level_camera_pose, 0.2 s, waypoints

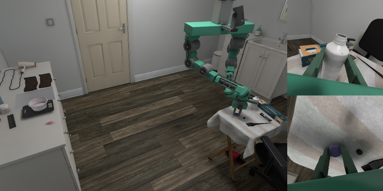R 819 1039 1269, 0 100 0, 95 0 -30, 30. L 1031 962 1368, 88 9 -47, -47 0 -88, 51. Base. Camera 1704, 0 55 84, 100 0 0
R705760567500600500595500470030 L758741592588509453453500412051 B500500500

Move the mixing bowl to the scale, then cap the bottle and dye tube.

R705757567500600500596500474000 L758741592588509453453500412045
